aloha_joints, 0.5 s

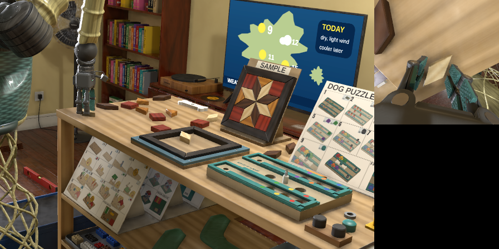R joints 133 -14 30 122 -52 -18 138, 517 76 928, 1 -1 -100, -83 -56 0, 54. Torso joints 745. Base. Camera -739 -1576 1486, 72 64 -28, 68 -73 7
[2.319, -0.239, 0.532, 2.122, -0.915, -0.313, 2.406, 0.48, 0.745, 0.000, 0.000, 0.000]

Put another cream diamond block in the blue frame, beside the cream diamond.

[2.319, -0.239, 0.532, 2.122, -0.914, -0.313, 2.405, 0.12, 0.745, 0.000, 0.000, 0.000]
